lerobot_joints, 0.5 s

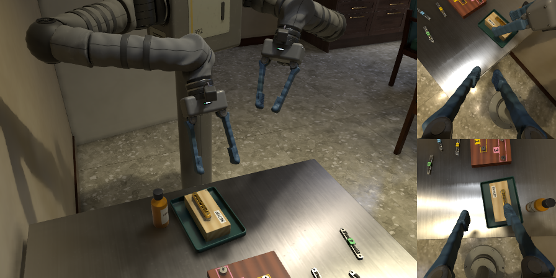R joints 94 66 -98 117 -145 88 45, 573 -350 125, 50 -12 -86, -23 -97 0, 76. L joints 78 9 -67 93 100 -95 -140, 540 -154 198, 22 -50 -84, -92 -39 -1, 26. Camera 1074 -766 623, -66 51 -55, 62 79 0
{"right_j1.pos": 94.1, "right_j2.pos": 65.6, "right_j3.pos": -97.7, "right_j4.pos": 117.5, "right_j5.pos": -144.9, "right_j6.pos": 87.7, "right_j7.pos": 44.8, "right_grip.pos": 61, "left_j1.pos": 78.3, "left_j2.pos": 9.3, "left_j3.pos": -67.3, "left_j4.pos": 93.5, "left_j5.pos": 100.1, "left_j6.pos": -94.6, "left_j7.pos": -139.9, "left_grip.pos": 21}

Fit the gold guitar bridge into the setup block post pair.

{"right_j1.pos": 94.5, "right_j2.pos": 65.1, "right_j3.pos": -97.6, "right_j4.pos": 117.3, "right_j5.pos": -144.6, "right_j6.pos": 88.4, "right_j7.pos": 44.6, "right_grip.pos": 61, "left_j1.pos": 78.3, "left_j2.pos": 9.3, "left_j3.pos": -67.3, "left_j4.pos": 93.5, "left_j5.pos": 100.1, "left_j6.pos": -94.6, "left_j7.pos": -139.9, "left_grip.pos": 21}
